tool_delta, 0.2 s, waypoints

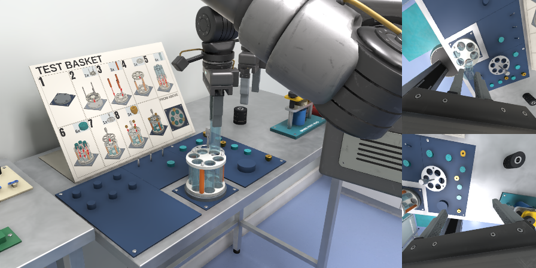R 140 348 1035, 0 100 -1, 37 0 93, 104. L 37 334 815, 0 100 0, -14 0 99, 25. Base. Camera 492, 0 42 91, 100 -1 0

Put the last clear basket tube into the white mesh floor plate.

R500500500 L501500501501500500496 B500500500
